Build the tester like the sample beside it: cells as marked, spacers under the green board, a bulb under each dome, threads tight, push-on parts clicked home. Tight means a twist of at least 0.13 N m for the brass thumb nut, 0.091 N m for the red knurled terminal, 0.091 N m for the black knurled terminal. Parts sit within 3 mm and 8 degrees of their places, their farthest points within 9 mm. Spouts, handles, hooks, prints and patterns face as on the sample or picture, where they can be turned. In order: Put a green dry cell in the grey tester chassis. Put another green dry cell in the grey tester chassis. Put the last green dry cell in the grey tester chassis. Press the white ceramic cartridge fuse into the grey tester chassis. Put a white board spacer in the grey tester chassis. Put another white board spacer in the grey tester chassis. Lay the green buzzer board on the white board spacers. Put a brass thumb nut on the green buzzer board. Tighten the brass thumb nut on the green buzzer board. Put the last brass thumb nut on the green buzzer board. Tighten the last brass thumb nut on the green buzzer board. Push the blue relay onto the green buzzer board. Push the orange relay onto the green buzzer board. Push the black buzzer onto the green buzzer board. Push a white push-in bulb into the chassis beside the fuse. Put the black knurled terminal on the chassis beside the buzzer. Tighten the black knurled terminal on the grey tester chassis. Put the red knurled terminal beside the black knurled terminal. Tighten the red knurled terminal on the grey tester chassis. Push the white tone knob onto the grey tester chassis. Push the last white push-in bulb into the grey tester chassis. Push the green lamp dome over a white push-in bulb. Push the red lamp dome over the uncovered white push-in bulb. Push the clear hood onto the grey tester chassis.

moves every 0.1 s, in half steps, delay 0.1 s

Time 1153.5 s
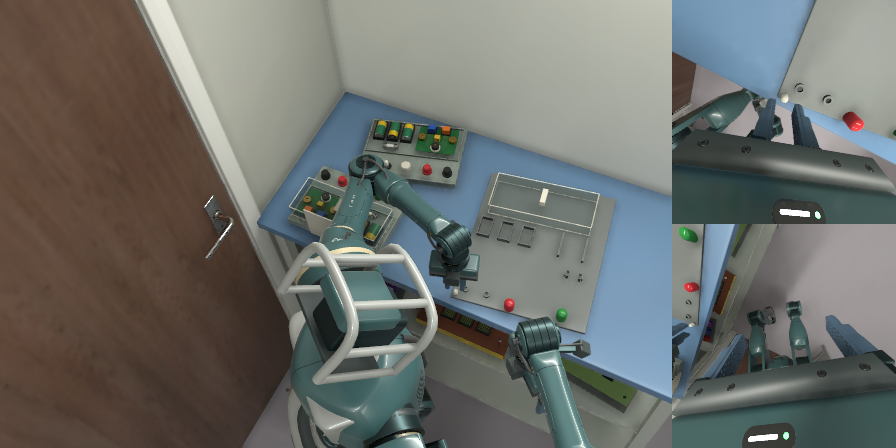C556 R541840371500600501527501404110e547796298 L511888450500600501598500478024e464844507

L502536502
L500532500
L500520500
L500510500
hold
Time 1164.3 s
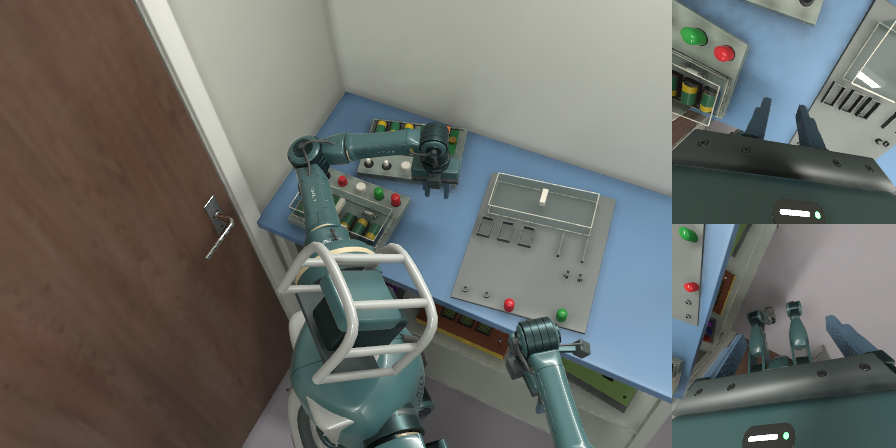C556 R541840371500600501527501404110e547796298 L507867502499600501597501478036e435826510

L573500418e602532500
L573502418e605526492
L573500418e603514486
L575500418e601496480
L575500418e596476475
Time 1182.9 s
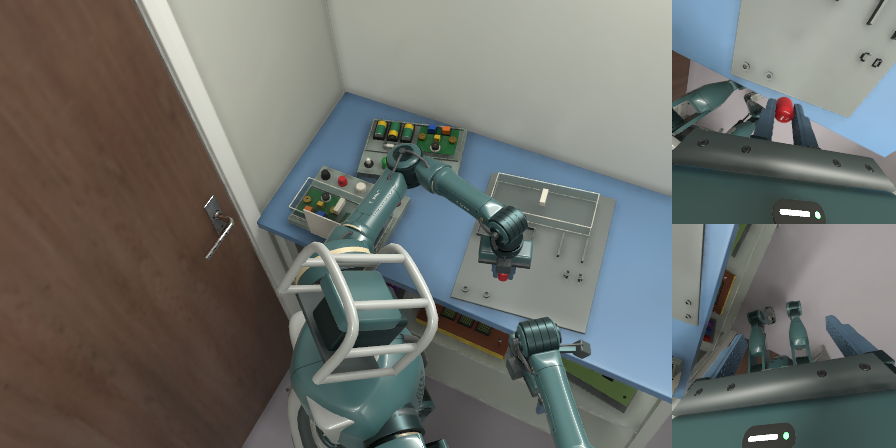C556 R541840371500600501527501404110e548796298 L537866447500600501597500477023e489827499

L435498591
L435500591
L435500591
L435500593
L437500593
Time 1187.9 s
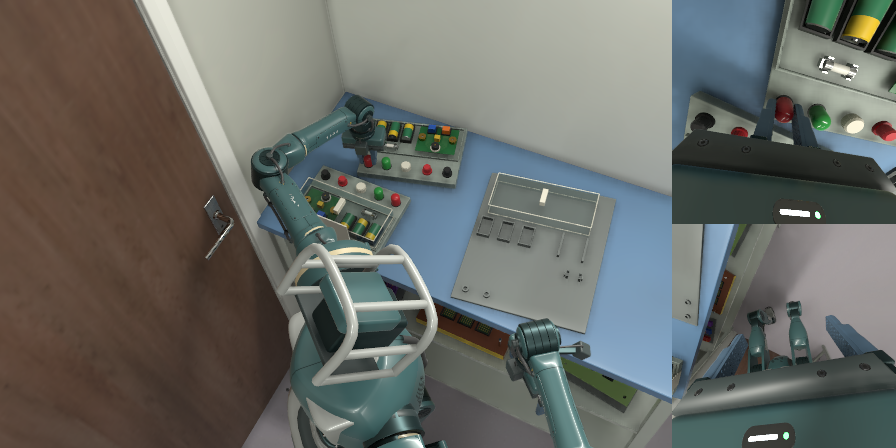C556 R540840371500600501527501404110e548796298 L461891553499600501597501478023e410821501

L500538500
L500506504498500500500
L500506502
hold
hold
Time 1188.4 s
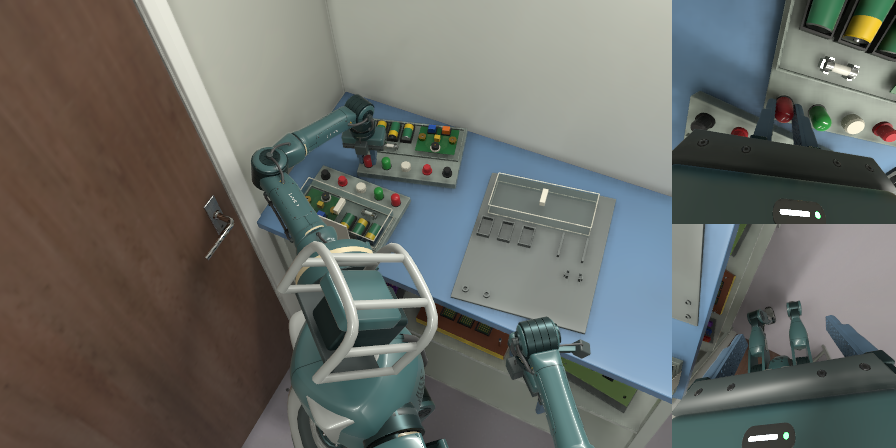C556 R541840371500600501527501404110e548796298 L461891553499600500597501478023e409821501

L502504502
hold
L502504500500500500500
L502502500
L502498500
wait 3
L502498500500500500510
L502498500500500500506
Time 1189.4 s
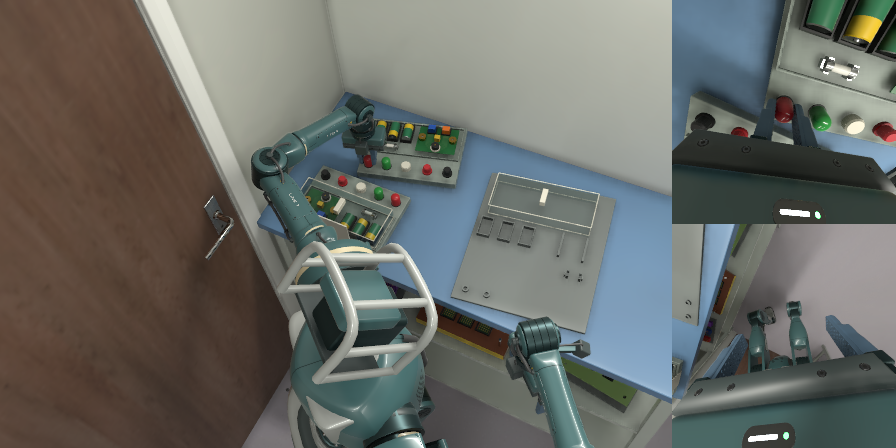C556 R541840371500600501527501404110e547796298 L461891553499600500597501478023e409821501

hold
L498500500
L498494500
L498484500
L500466500
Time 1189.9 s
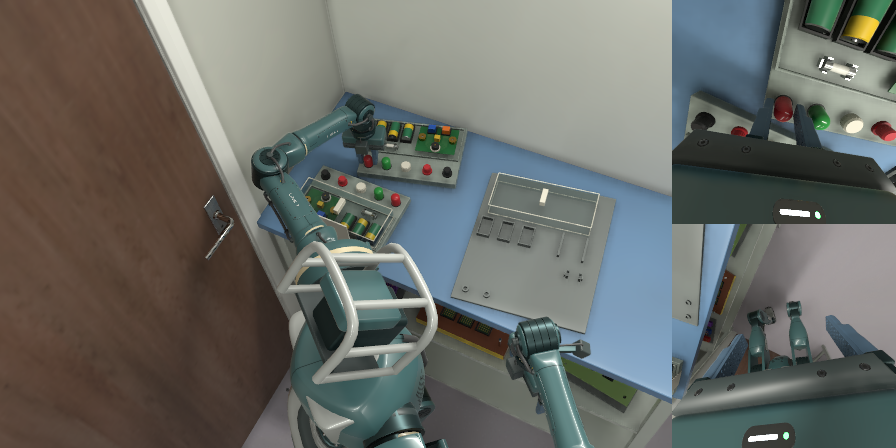C556 R541840371500600501527501404110e548796298 L461890553499600500597501478029e409821501

L500448500
L504446498
L510460495
L527478487
L551490479
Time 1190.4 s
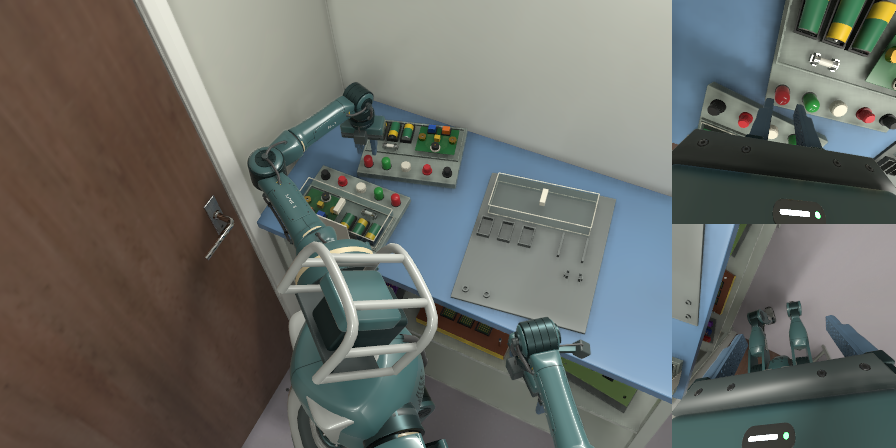C556 R541840371500600501527501404110e548796298 L462879553499600500597501478029e409820500

L574498470500502500496
L590500463500504500500
L596500459500504500500
L599500457498504500500
L601502458498504500500
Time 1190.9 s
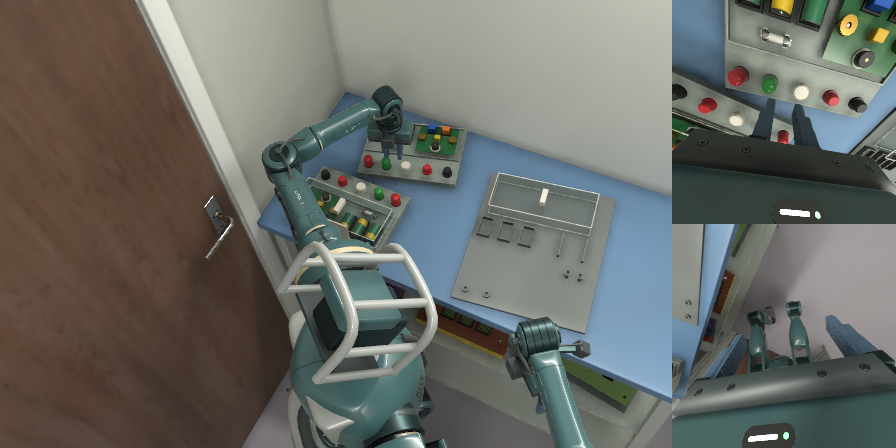C556 R541840371500600501527501404110e548796298 L482878545499600501597501476025e418821505

L601502458500504500500
L601500458
L601500458500504498500
L600500460e582510511
L600500460500504500500e588504507
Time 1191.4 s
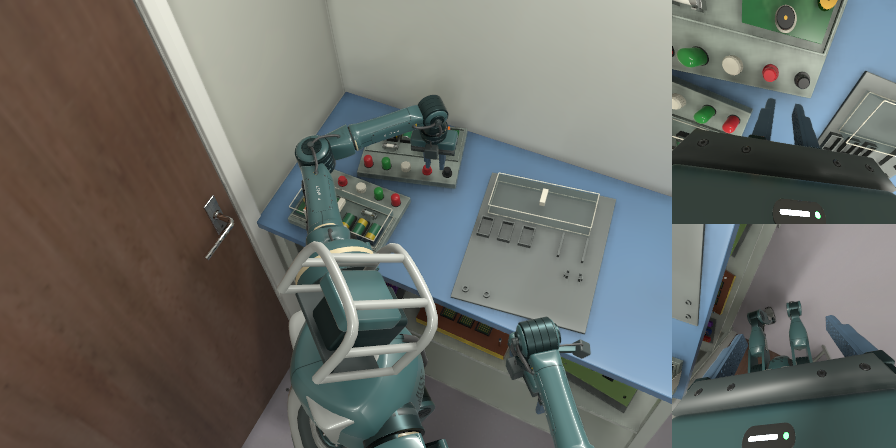C556 R541840371500600501527501404110e548796298 L509878533499600500596501472025e438826511

L603500458500504500500e592506499
L601500458500504500500
L599500457500504500500
L600500460500504498500
L600500460500504498500
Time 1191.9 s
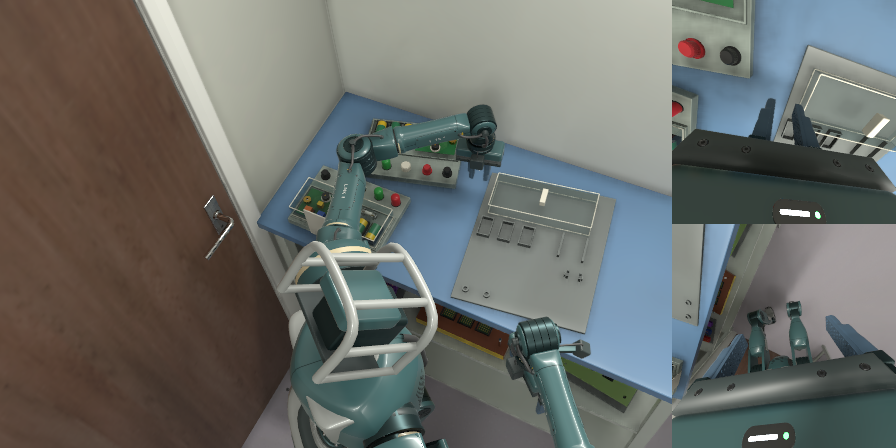C556 R541840371500600501527501404110e548796298 L536878522499600500595501469025e463828510

L601500458500504500500
L599500457502504500500
L594500461502504498500
L580500466500504498500
L559500475500504498500
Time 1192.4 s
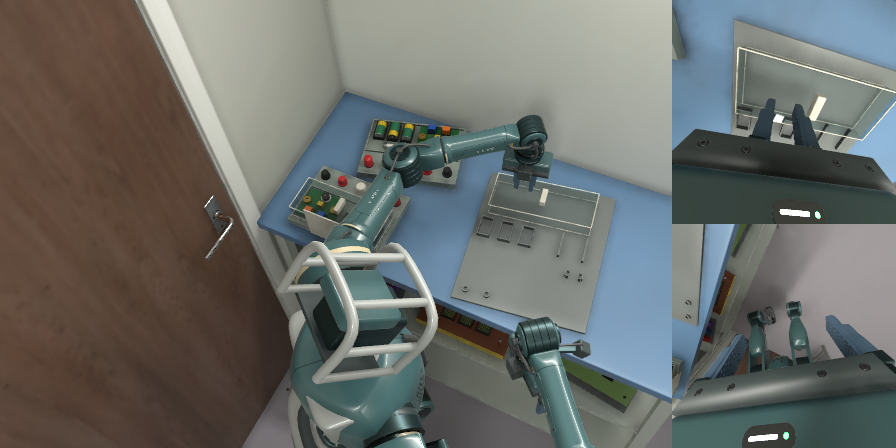C556 R541840371500600500527501404110e548796298 L563878511499600500594501466025e489828499

L539500484
L521500491500502500500
L508500496500502500500
hold
hold
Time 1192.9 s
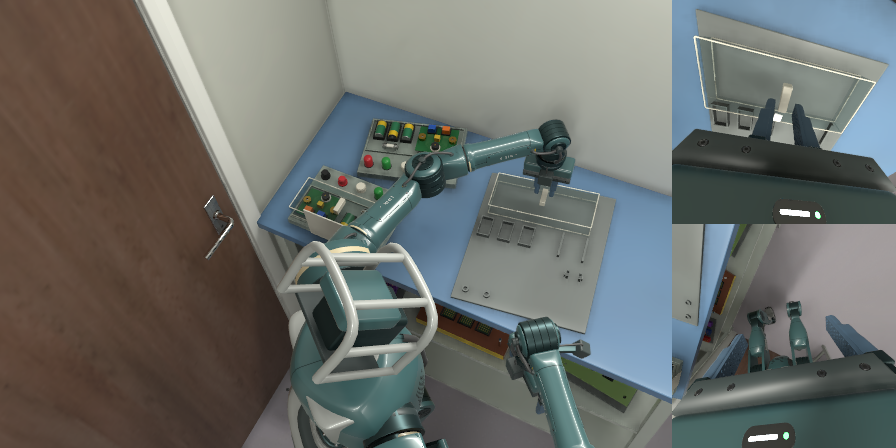C556 R541840371500600501527501404110e548796298 L572878507499600500593501463025e499827492

hold
hold
hold
L502506502
L502516502
L502528502
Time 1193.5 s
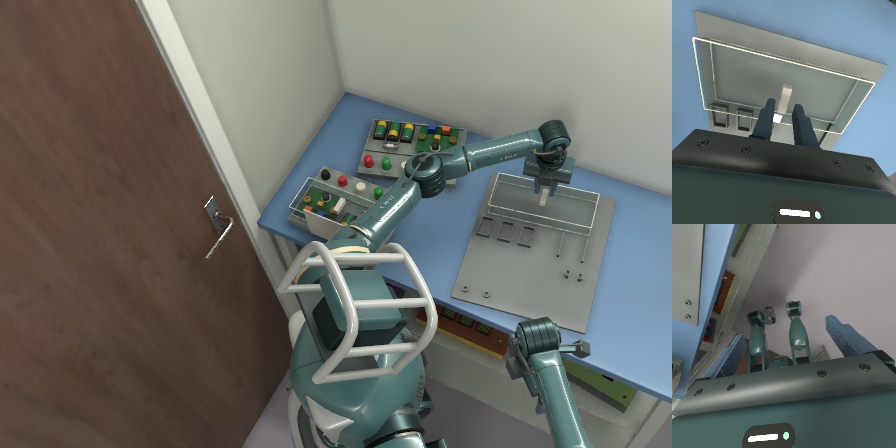C556 R541840371500600501527501404110e548796298 L572879507499600500593501463025e499828492

L500534502502500500500
L500530502
L500520500
L500510500
hold
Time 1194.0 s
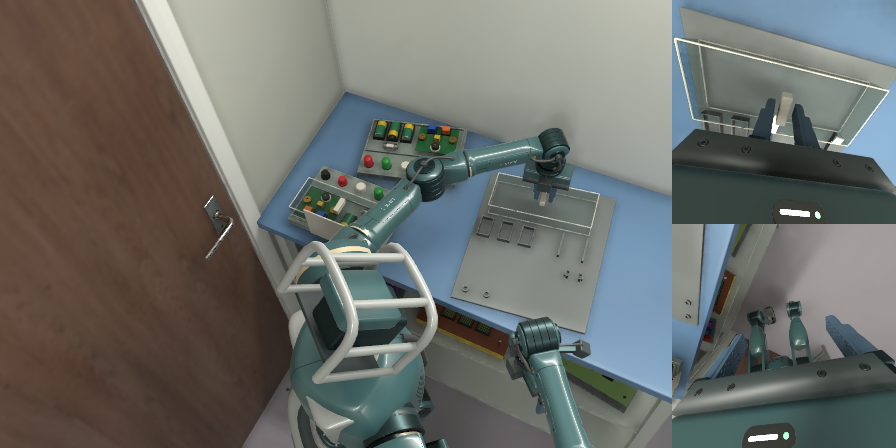C556 R541840371500600501527501404110e548796297 L572886507499600501593501463025e499831491

hold
L500500500500500500475
hold
hold
hold
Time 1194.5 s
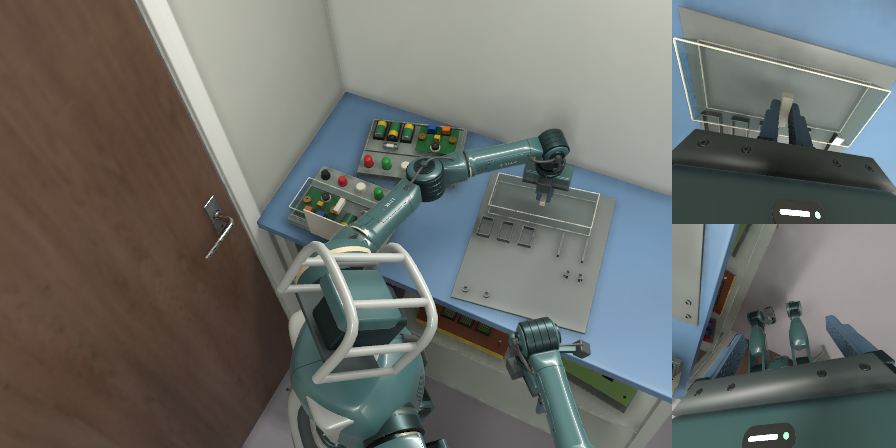C556 R541840371500600501527501404110e548796297 L572886507499600501593501463014e499831491

hold
hold
L500488500
L500472500
L500446500
L496426504
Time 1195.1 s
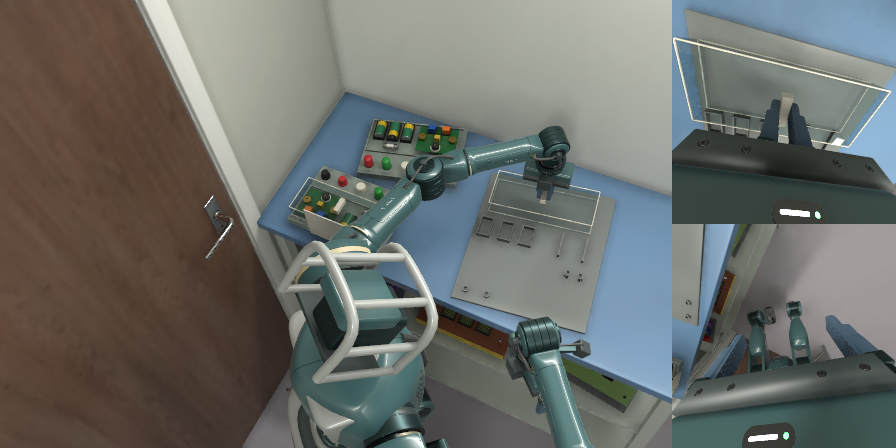C556 R541840371500600501527501404110e548796298 L572882507499600501593501463013e499830492

L479422517
L460432532500498500500
L439456549498496500500
L424474562
L416490569500498500500
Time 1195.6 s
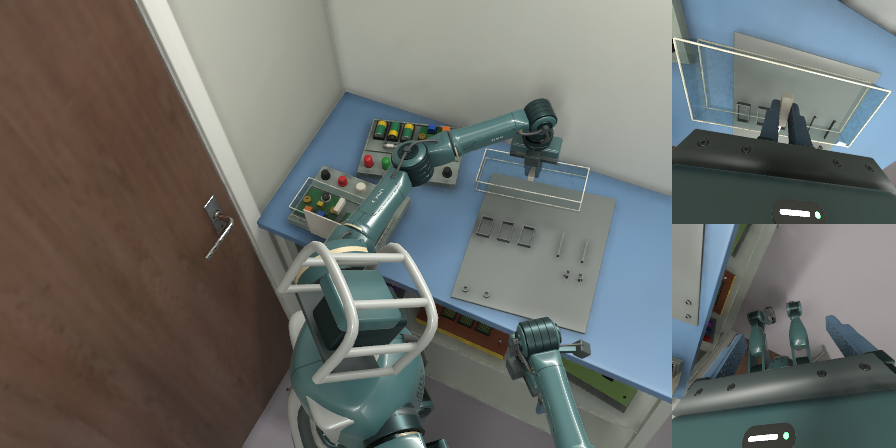C556 R541840371500600501527501404110e548796298 L562866516499600501594501465013e492823497

L416496567500496500500
L416500567
L416500567500496502500
L414498569
L414498569500496500500
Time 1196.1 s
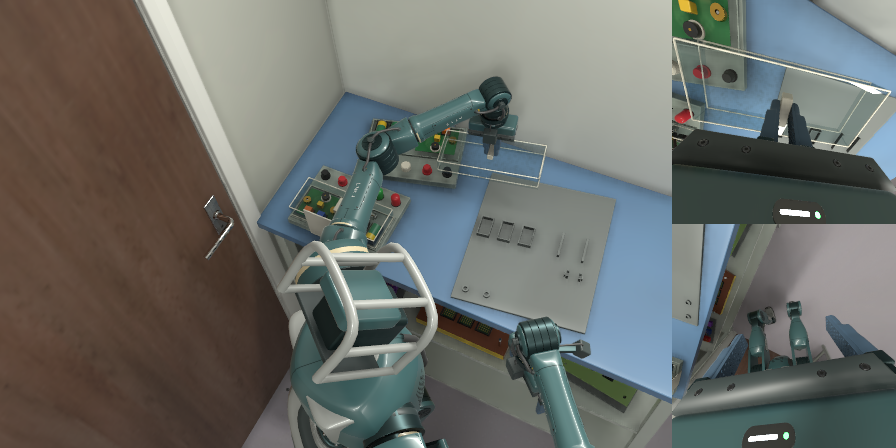C556 R541840371500600501527501404110e548796297 L540865534499600501595501468013e473823507

L416498567500496500500
L416498567500496500500
L416498569
L414500569500496500500
L416500569
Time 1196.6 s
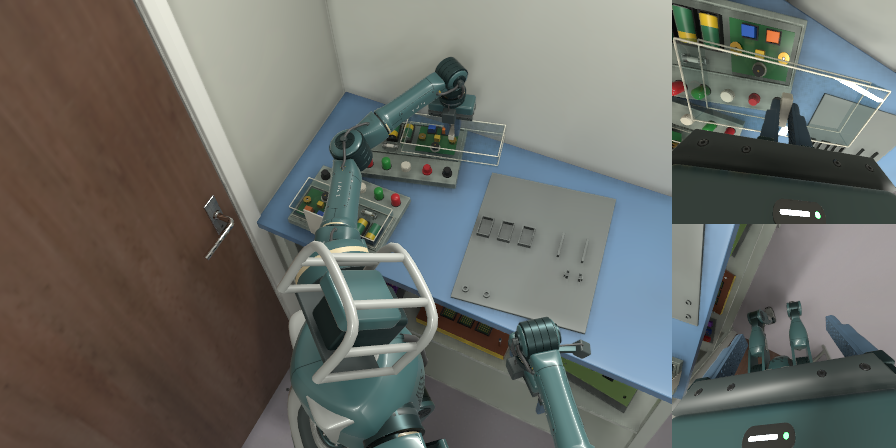C556 R541840371500600501527501404110e548796297 L517865553499600500595501470013e457824511

L418500568502496502500
L424498562502496502500
L435498552500496500500
L452498537
L471498522
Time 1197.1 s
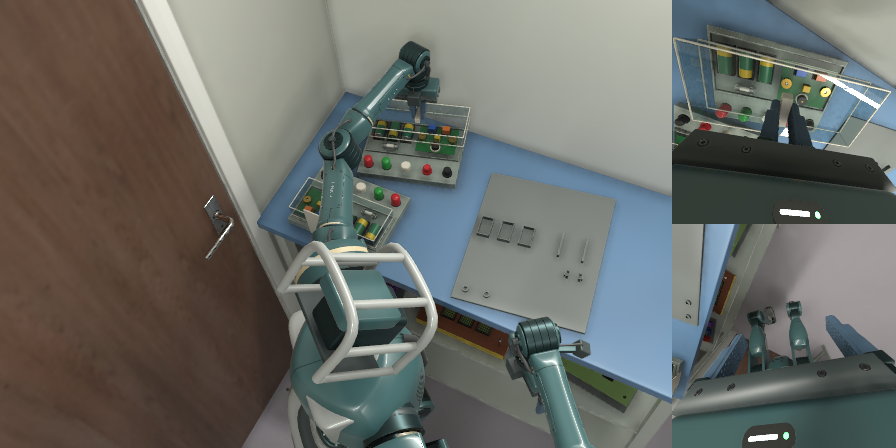C556 R541840371500600501527501404110e548796297 L497865569499600500596501474013e451823511

L487498509
hold
hold
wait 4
L500508500
L500518498
